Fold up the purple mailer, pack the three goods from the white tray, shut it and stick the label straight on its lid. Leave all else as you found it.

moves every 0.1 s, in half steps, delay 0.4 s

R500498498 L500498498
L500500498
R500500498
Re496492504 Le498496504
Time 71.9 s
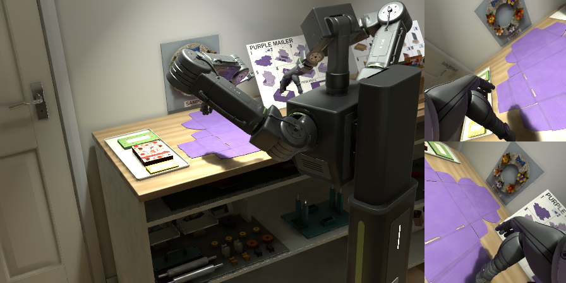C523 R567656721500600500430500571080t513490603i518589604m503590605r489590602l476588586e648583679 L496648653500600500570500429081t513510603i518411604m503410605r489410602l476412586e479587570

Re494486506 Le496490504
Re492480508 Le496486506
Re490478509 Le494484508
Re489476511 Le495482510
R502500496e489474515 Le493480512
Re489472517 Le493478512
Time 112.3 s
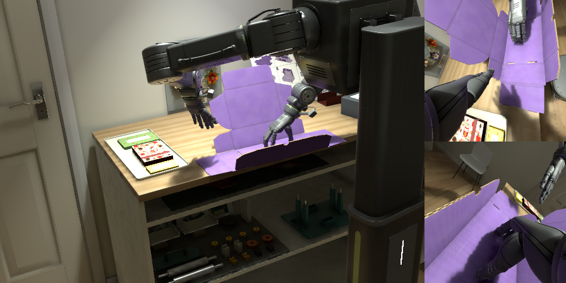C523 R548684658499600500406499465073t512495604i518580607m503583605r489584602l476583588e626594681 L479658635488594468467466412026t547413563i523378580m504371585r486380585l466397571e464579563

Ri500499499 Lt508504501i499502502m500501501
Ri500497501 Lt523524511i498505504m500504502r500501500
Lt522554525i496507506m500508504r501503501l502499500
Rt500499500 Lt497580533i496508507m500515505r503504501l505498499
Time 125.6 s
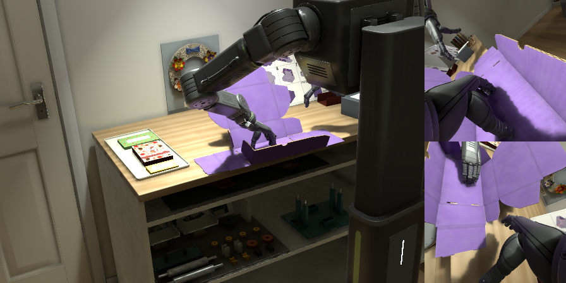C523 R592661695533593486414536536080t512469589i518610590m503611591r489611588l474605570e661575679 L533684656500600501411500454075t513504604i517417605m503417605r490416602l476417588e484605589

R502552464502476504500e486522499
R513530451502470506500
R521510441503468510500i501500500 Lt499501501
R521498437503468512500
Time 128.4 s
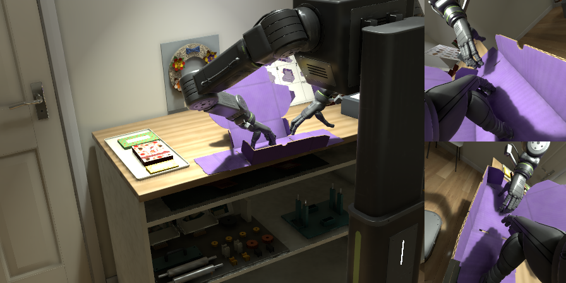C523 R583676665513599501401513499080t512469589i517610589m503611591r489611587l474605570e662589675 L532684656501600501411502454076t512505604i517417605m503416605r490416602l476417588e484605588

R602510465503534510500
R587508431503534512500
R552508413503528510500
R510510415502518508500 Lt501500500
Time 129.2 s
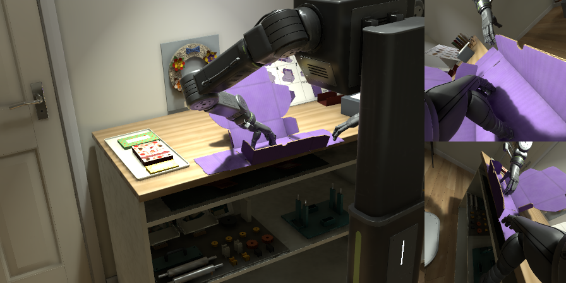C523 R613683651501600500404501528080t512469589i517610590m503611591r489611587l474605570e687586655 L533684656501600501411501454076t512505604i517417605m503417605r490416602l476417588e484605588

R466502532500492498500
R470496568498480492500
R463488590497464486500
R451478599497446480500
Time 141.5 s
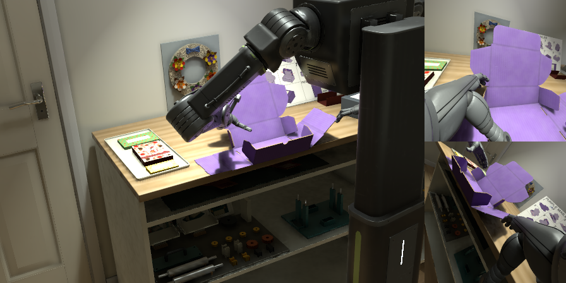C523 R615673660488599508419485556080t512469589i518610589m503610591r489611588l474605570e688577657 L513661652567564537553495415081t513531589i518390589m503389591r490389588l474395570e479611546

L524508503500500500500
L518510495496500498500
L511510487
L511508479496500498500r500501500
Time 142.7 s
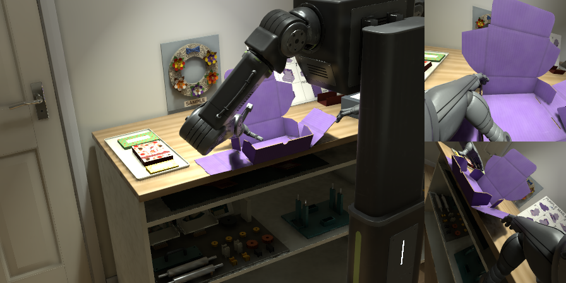C523 R615673660488599508419485556080t512469589i518610589m503610591r489611588l474605570e688577657 L522668646567564537554493416081t513531589i518390589m505390590r489388587l474395570e487618541

Lr501502502
Lm494500500
hold
hold
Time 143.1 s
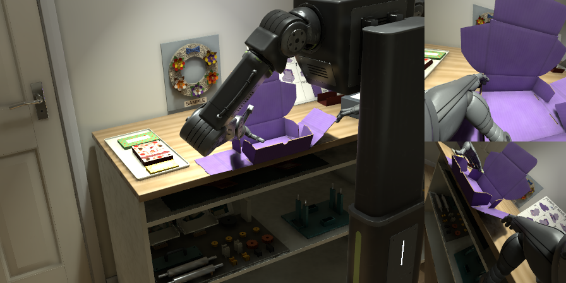C523 R615673660488599508419485556080t512469589i518610589m503610591r489611588l474605570e688577657 L523668645567564537554492416081t513531589i518390589m505390591r489389587l474395570e487618540

hold
Lm494499500
Re506504492 Lm493499500
hold
Re509506485 Lr502503502
hold
Re509506483 Lm493500499
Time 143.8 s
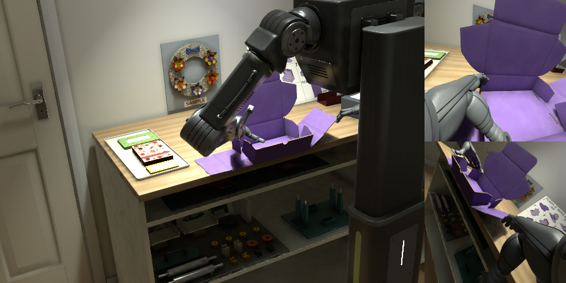C523 R615673660487599508419485556080t512469589i518610589m503610591r489611588l474605570e688578656 L523668645567564537554493416081t513531589i518390589m505389591r489388587l474395570e487618540

Lr502503503
Re509508481 Lm492500499
Re511508479
Re511510477
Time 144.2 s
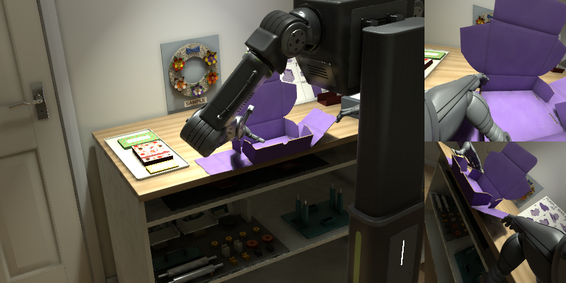C523 R615673660488599508419485556080t512469589i518610589m503610591r489611588l474605570e689578654 L523668645567564537554493416081t513531589i518390589m504389591r489388587l474395570e487618540

R493490514500490500500t500505504i500495505m500495505r500495505l502495506 Lr503504502
R480472539500468500500t500510508i500489509m500489509r500489509l502490510
R467454552500454500500t500511508i500489509m501489509r500488509l502489510
R458448542500450500500t500508506i500489508m501488508r500487508l501490509 Lm492499499
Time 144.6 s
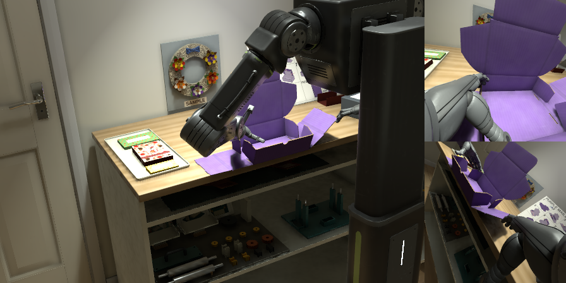C523 R615673660488599508418485556080t512469589i518610589m503610591r489611588l474605570e691580651 L523668645567564537554493416081t513531589i518390589m504390591r489388588l474395570e487618540

R457452524500454500500t500505503i500491506m501495503r500494504l500496504 Lm492498499r504503502
R459460512500460502500t500503502i500495503m500495503r500495503l500496503
R460466506500466502500t500504502i500496502m500496502r500497502
R462470506500468502500t500504503m500501500 Lr505503502
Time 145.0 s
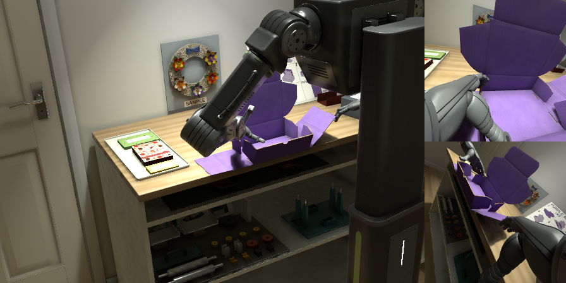C523 R612668666487599506410486541080t512478597i518599598m503600599r489600596l476595580e691575654 L523668645567564537554493416081t513531589i518390589m503390591r488389588l474395570e487618540

R462474506500468502500t500506502i499493503m500496501 Lr505504502
R462476506500468504500t501523504i499485504m500491502
R456480506500464506500t500502501i500501500m500499501l499503498 Lm492498499r506504502
R448480505500458508500t500496499
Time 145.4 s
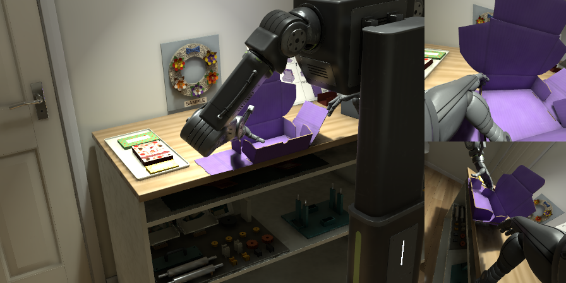C523 R605662668486599503403485519080t512484600i518592603m503593603r489593601l477588586e689573657 L523669645567564537554492416081t513531589i518390589m503390591r488389587l474395570e487618540

R442484503499454510500m500506499
R442484503499454512500l499503498 Lm492498498
R444488501497460512500m500503500 L502504494r506504503
R448492499497466512500 L503506490
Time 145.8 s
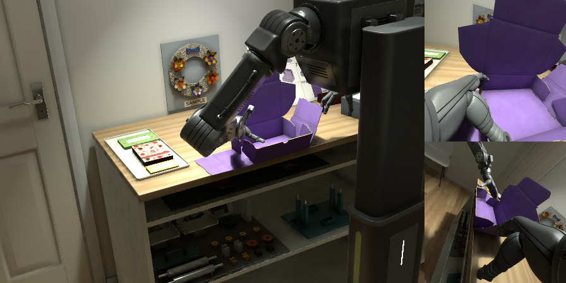C523 R598658670484599500401484499080t513494604i517586605m503588605r489593601l477587586e685575660 L523669645567564537554492416081t513531589i518390589m503390591r488389587l474395570e487618540

R462494498499476510500l500503498 L505508486496500498500m492497498r507504503
Ri500501499m500499499 L505508488
R494498496500496502500 L505510488500500498500
Rl500501499 L505514490502502500500r506506504
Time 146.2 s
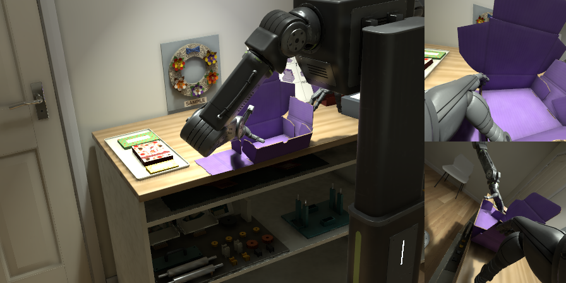C523 R588656670478597494406477474080t513487602i518591604m503593604r489593601l476588586e679582665 L523669645567564537554492416081t513531589i518390589m503390591r489389587l474395570e488618539

Ri500503498 L506516492508500504500m491500499r506507504
L504518492510500505500r505509505
Ri500503499m501500501l499503498 L504516494508500504500m490502500
Rl499503498 L504512494504500502500m490503501r505510506
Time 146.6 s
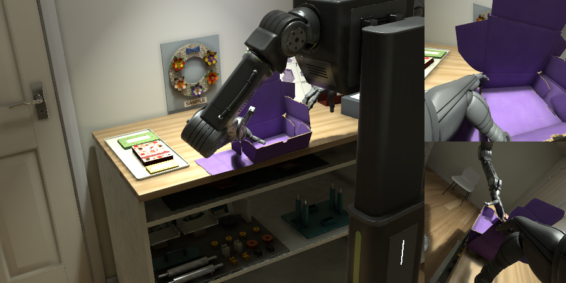C523 R585656670476597491409474467080t513488602i518589604m503592604r489593601l477590585e678584666 L523670643567564537554493416081t513531589i518390589m505387590r490386586l474395570e488619538

Rm501501501 Lr504510506
Ri500503498 Lm489504501r504511507
Ri500503498m500500499 Lm489504502r504512507
Ri500503498m499500499 Lm489504502
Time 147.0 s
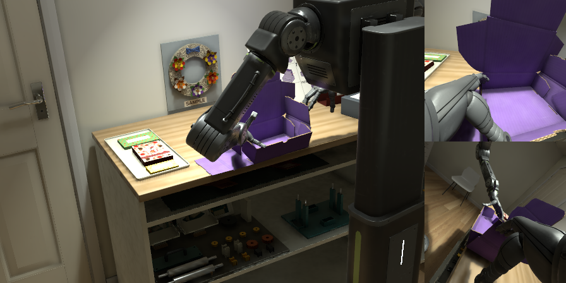C523 R585656670476597491409474467080t513487602i518589604m503592604r489593601l477588585e678584666 L524671643564565541553501415081t513531589i518390589m505387589r491386585l474395570e492621536

R498498500t500504502i500497501m499494501r500495501l500496502 L502506498498498496500t500496504i500504504m495507505r501510507l501504505
R494498504500498500500t500509502i500491501m500489501r500489501l500492505 L498502502498494498500m498507505r500508506
R492498508500496500500t500511502i500488501m500489501r500488501l500490505 L494500506500492498500t499496504i500504504r499507506l501504504
R491498511t500509501m500495500r500489500l500496502 L490498509500494500500t499496503i500504503m497506504
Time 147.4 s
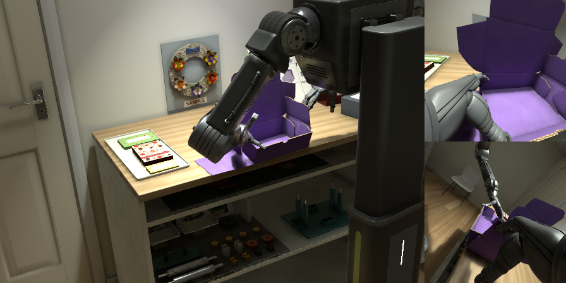C523 R585656670476597491409474467080t513487602i518588604m504591604r489593601l477589585e678584666 L524671643564565542554502416081t513531589i518390589m505388590r490387586l474395570e492621535

R490498509500494500500t500506500i500498499m500495500r500495500l500497501 L488498509502496500500r500505504
R486500507500494500500t500503501i500501500m500499500r500497500 L488500507504498502500m497503502
R484500503500492500500t500516501i500494501m500495500 L490500507t498495504i500501501m497500501
R480502497500492502500t501529498i500485500m500492499r500499500 L492500504504500502500t498486508i500509504m498504502
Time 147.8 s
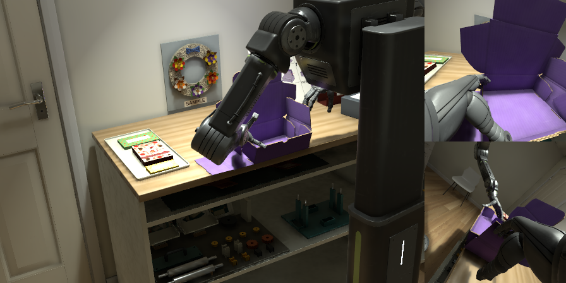C523 R584655671476597491410474466068t513498604i518576606m504580605r489580602l477579590e676585666 L523671644562564544556503417081t514529592i518395594m506393594r489392591l475400576e494622535

R478502495500492502500t502536494i500481499m500490499 L494500504504500502500t498477511i500514506m498508503r501505503l501504504
R476502491498492504500t500490499i500505499m500502500 L496502502t498483508i500510504m498506502r501506504l501505505
R474502491498492504500t499477501i500513500m500507501 L498504502502500502500t497492504i500503502r501507505l501506505
R469504490498492504500 L500504500t496501500i500498500m498500501r501506504l500504504
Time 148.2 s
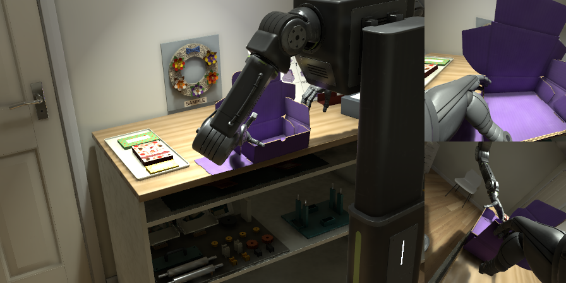C523 R581656672476596489411474462046t513513605i518570606m504574605r489577602l477578590e674587668 L521670645561564546557505418081t516526594i517399596m506396596r489395593l475400575e494623536

R463508488498492504500m500506500 Lm498500501
R459512486 Li500500501m498501502r501507504l500503503
R459516484500496502500m499504500 Lt498501499m498502502r501508504l500504503
R459518482500498502500m499503500 Lr501509504l500504503
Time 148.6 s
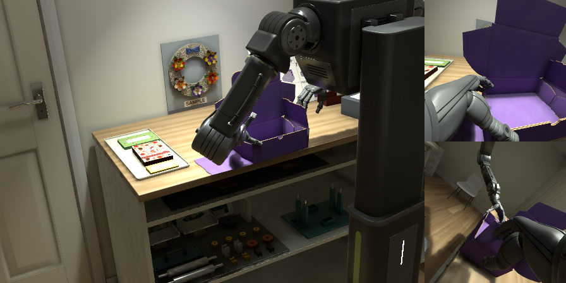C523 R577656671474596487414471458056t513506605i518575606m504574606r489577602l477578590e671590669 L521670646561564547557507418081t517514601i517407600m506402598r489400597l476406581e494623536

R461520482i500503499 Lt499501500i500501501m497503502r501509504l500503502
R465522484
R469524486 Lt500501500l500502501
R473526487 Lr502507502
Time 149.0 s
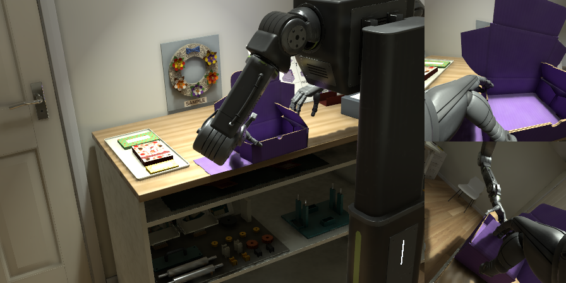C523 R570659669473595486416469456060t512503605i518574606m503577605r489577602l477578590e665594670 L521670646560564547557508418081t513516600i517407601m507402600r488402599l476410584e495623536

R475528489e472516505 Lm497503501r502507502l500501501
R480532493502500498500i500499500m500502500 Lt500502499i500493496m497496497r502497497l500493495
R484534495 Lt500499500i500500501m496503501r502506502l500501500
R488534495502500496500 Lt500503499i500493496m496494496r502494496l500492494
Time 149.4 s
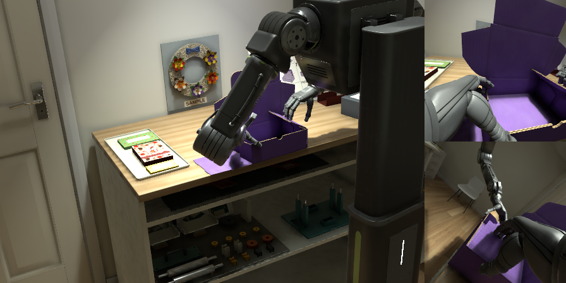C523 R564663667473595485416469456062t512502605i518577605m503577605r489577602l477578590e660599671 L521670646560564548557508418081t513517600i517408602m507403601r488405600l476413586e495623536

R492532496 Lt500503498i500496497m497498498r502494496l500493494
R494532498 Lt500507495i500491493m497494495r503494496l500490491
R496528500502500498500m500500501 Lt501506495i500492494m496496497r503492494l500495496
R498520500m500499501 Lt496505495i500493495m496496497r503493495
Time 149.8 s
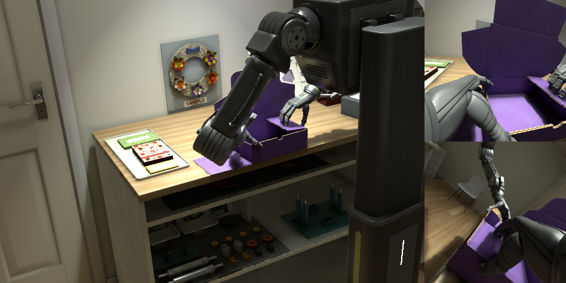C523 R561668666474595486416470455062t512502605i518576605m503578605r489577602l477578590e656601671 L521671646560564547557508418081t513518599i518403601m507401600r488404599l476410584e495623536

Ri500500501 Lt498502497i500496496m495497498r503495496l499497497
Rm500498500 Li500497497
Rt500501500 Li500497497
R500498498t500504500i500497500m500499500r500496500l500496501 Li501497497r502501500
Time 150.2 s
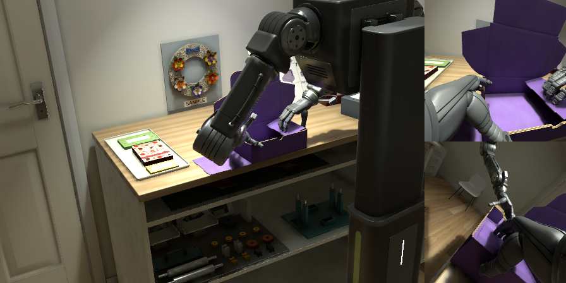C523 R560673666475596486415471455063t512502605i518576605m503578606r489577602l477578590e654604671 L521671646560564547557507418081t513527593i517398598m505396596r489394592l476401577e495623536

R502504500t501508500i500495500r500495500l500495501 Lt499498501i501497497m497500501r502502501
R502512502 L500500500i501497497r502503502
R502514502502500498500t500508500i500495500m500498499r500497500 Lt500497502i500497497
Rm500497499r500498500l500498500 Li500497497m497501501r502504503
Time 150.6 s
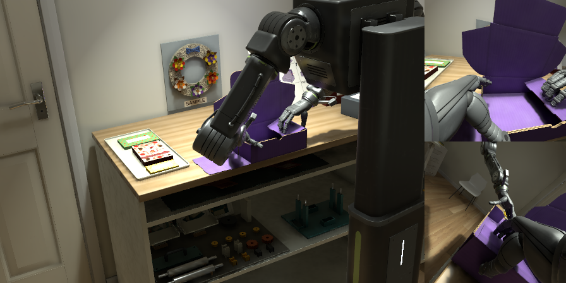C523 R560673666475596487415471455062t512502605i518576606m503577606r489576602l477577591e654604671 L521671646560564547557507418081t512528591i517397597m503395595r489392590l476399575e495623536

Rt500507500i499494500m500497500r500497500 Li500497497
Rt500505500i499495500l500498500 Li500497497r502504503
Rt500503500i500496500 Lt499500500i500497497r502504503
Rt499502500i500498500 Li500497497r502505503
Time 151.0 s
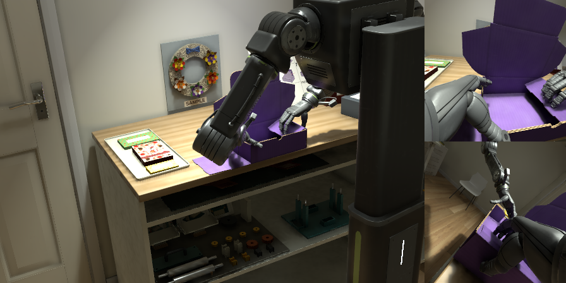C523 R561675666476596487415472455057t513505604i518574605m503576605r489571602l477573591e653605670 L521671646560564547557507418081t512527592i518397597m503395596r489393591l476399575e494623536

R500502498m500501500 Lt499501499i500497497
Rt499502500 Lt499501499i500497497
R500502500500502500500t500508500i500496500m500499500 Lt499502499i500497497m497500499r502505503
R496508504502502498500 Lt499502499i500497497
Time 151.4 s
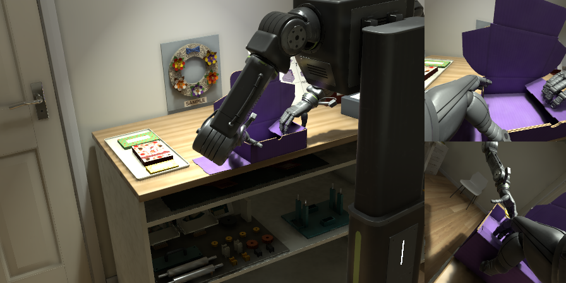C523 R561675666476596487415473455056t513505604i518573605m503574605r489570602l477571591e653605671 L521670646560564547557507418081t512527592i517397597m504396597r490394593l476399575e495623536

R494514506504504494500t500509500i500494500m500497500l500498500 Li500498497r502506503
R496518506 Lt499501499i501498497
R500518504504502494500t499507500r500499500 Li501498497
R502516504504500494500 Li501497497
R504514502504500494500t499509500i499495500m500497500r500499500l500498500 Li500497497m496499500
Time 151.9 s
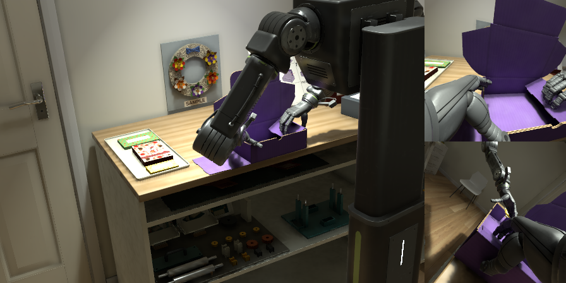C523 R561676667476596488414474455054t513507604i518572605m503574605r489570602l477570591e653605671 L521670646560564547557507418081t512529591i517397597m504397596r490394593l476399575e495623536

R506510502504500494500t500509500i499494500m500496500r500499500l500497500 Li500497497r502506502
R508508502502500494500t500510499i499493499m500496499 Li500497497m496498499
R508508504502500494500t500511498i500492499m500496499r500498500l500497500 Li500497497
R506506502502500496500t501511498i500491499m500495499l500496500 Li500497497r502506503
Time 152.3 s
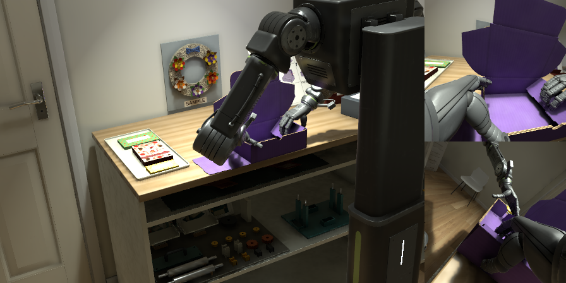C523 R561679668480598490413478456048t513510604i518569605m503572605r490569602l477569591e651605671 L521670646560564547557507418081t512530590i518397598m504397596r490395593l476399575e495623536

R506504502504500496500t501511498i500490499m500495500r500498500 Li500497497
R506504502504500496500t501511499i500490499m500495500r500498500l500497500 Li500497497
R504502502504500494500t501512498i500491498m500496500r500498500l500497500 Li500497497
R504502500t501513497i499490498m500496499r500498500l500496500 Li500497497
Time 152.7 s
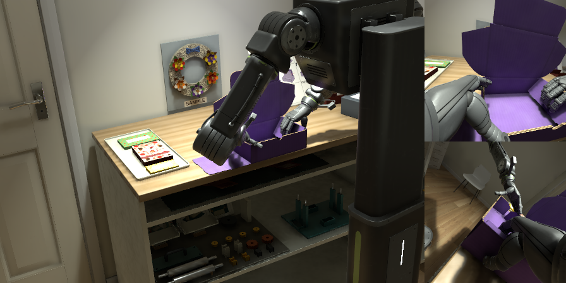C523 R562680669484598491412482456036t512517604i518565605m503567605r490567602l476565591e651604672 L521671646560564547557507418081t512530590i518397597m504396596r489395593l476399575e495623536

R504500500502500494500t501513497i499490498m500495500r500498500l500496500 Li500497497
R504500500502500496500t501513497i499491498m500496500r500497500l501496500 Li500497497r502507504
R504498500502500496500t501513497i500491498m500496500 Li500497497
R502498500502500496500t501514496i500491498m500495499r500497500l500496500 Lt500501500i501497497m495498499
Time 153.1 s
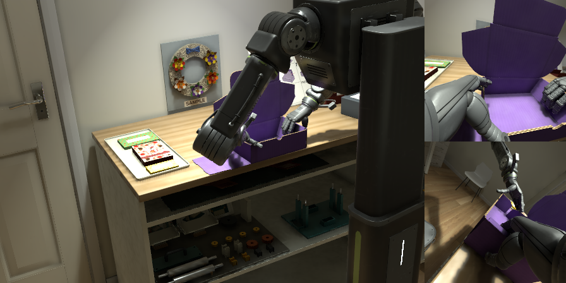C523 R564681669487599494412485455023t513523603i518558604m503561604r490565602l476561591e651603672 L521670646560564547557507418081t512530590i517397597m504396596r489395593l476399575e495623536

R502496500t501514495i500490497r500497499 Li501497497
R502496500502500498500t501515494i500488496m500495499r500497499l500496500 Lt501500500i501497497
Rt501516494i499488496r500497500 Lt499500500i500498497
Rt501516494i499488496m500496500r500498500l500498500 Li500498497r503507503
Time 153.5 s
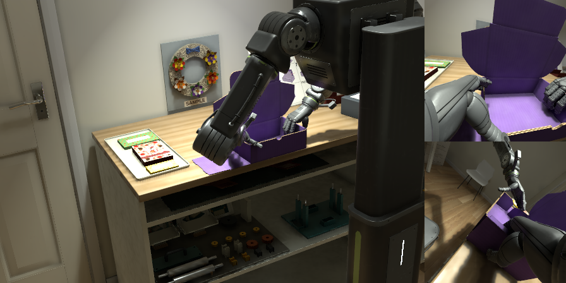C523 R565681670489599494411488455012t513530602i517552604m503556604r490562602l477556591e651602673 L520670646560564547557508418081t511530590i517397597m504396596r489396593l476399575e495623536

R500496498t502517493i499487495m500496499r500498500l500498500 Lt499500500i500498497
Rt502519492i500486495m500495499r500497500l500497500 Li500497497
Rt502521491i500485494m501495498 Li500497497
Rt502522490i499484494m501494498r500497500l501498500 Li500497497
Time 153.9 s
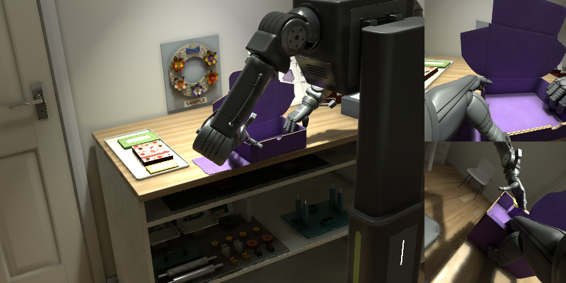C523 R565681670491599495411490455005t513533602i517549604m503551603r490559602l477552591e651602673 L520670646560564548557508418081t511530590i518397597m503396596r489396593l476399575e495623536

Rt503524488i498483492m501493497r500497499 Li500497497
Rt503525487i498482492r500497499l501498499 Lt499499499i500497497r503507504
Rt503526486i499481491m500492496r500497500 Li500497497
Lt500500499i500502500m496500501r503506504l500501501
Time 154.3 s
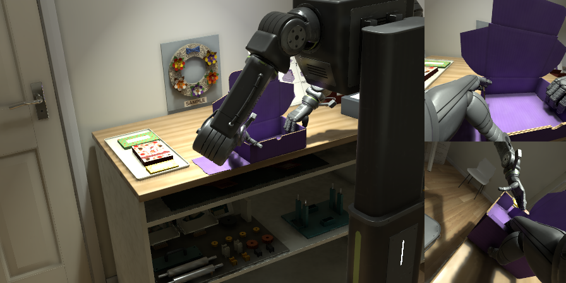C523 R565680670491599495411490455004t513533603i519549604m504550604r490556602l476551592e651602673 L520670646560564548557508418081t511530590i517397597m504396596r489396593l476399575e495623536

Rt504528485i500480491r500498500 Lt501497503i500514507m499501501r501508505l501505505
R498500498t504529484m500491496r500497499l500499500 L500502498t501496504i500516507m500502500r500512507l501510509
R498502496 L500502498500502500500t501495505m499502500r500513508l501511509
R496504496t504531482i500479489 L498502500i500506502r501512506
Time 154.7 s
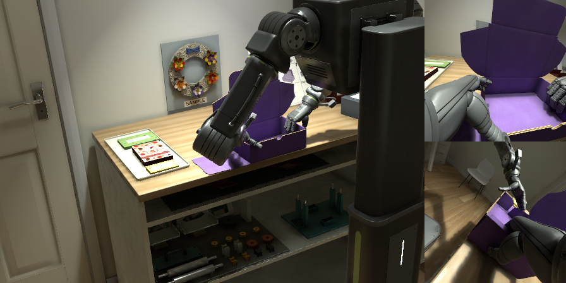C523 R565680670491599495411490455003t512533603i518549605m504550604r490552601l477551591e651602673 L520670646560564548557508418081t511530589i517397597m504396596r489395593l476399575e495623536

R498506496 L498502500502502500500t500495504i500504502m498503502r502511505l500505503
R498508498t505532481i500478489m501491495l501498500 Lt500495503
R498514498 Li500503501m497503502r502509503
R498522498 L500502498t499496502i500502500m497503501r502509502l500501501
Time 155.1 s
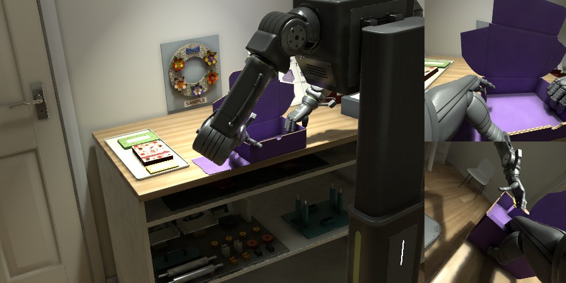C523 R565681670491599495411490455003t512533603i516548605m503549604r490550601l477551592e651602673 L520670646560564547556508418081t513527593i517414605m506398597r488401598l477410584e494623536

R500530496 Lm497504502r502509502l500502501
R500538496t506534478i499480490m500492497r500498500l500498499 Lt499500501
R500538496 Lt499500500m497504502r502507501l500502501
Li501487495m497499499r502491495l500491494
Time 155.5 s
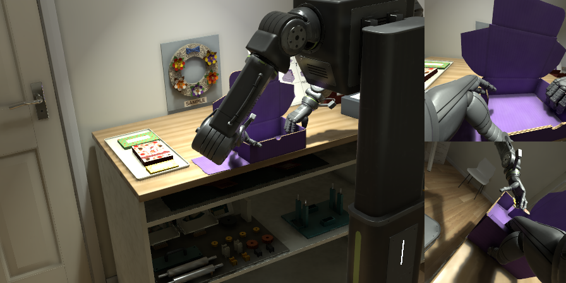C523 R564681670490599495411489455003t513532603i518548605m504549603r490550601l477550592e650603673 L520670646560564548556509418081t514522596i517418607m506400599r487405600l476413586e494623536

R498520496 Li501481491r502488494l500486490
R498510496e494500502 Lt500501500i500502500m497504502r502506502l500503502
R498508496e496496504
Lr501514505
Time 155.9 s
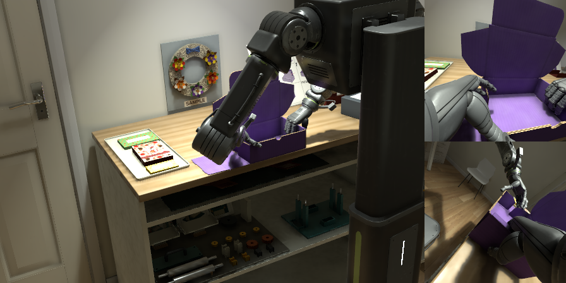C523 R565683670490599496411489455003t513533602i516548605m504549603r489550601l477550591e650604672 L520670646560564548556509418081t513521597i517418606m507400600r488410601l476415587e494622536

Rt506533479r501497499
hold
hold
R498506498t505531483i500482492m500493497
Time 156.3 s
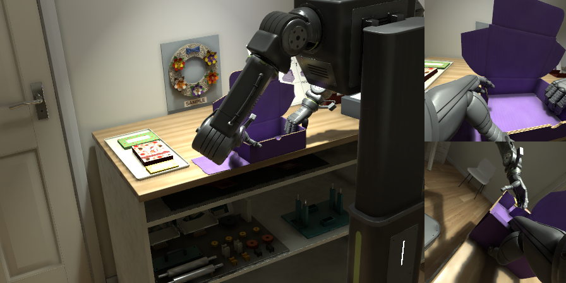C523 R565683670490599496411489455003t512533603i516548605m504549604r489550601l477550591e650603673 L520670646560564548556509418081t513522597i517416605m507401600r488409601l476414587e494623536

R498504498t502515494i500492497m500497499r500499500l500499500 Lt499500500
R498502496t500499500i499500500m500501500r500501500l500501500
Ri498501500
R500502498t500499500i499502500m500502500r500502500l500502500
R500496498t500499500i500502500m500502500r500503500l500503500
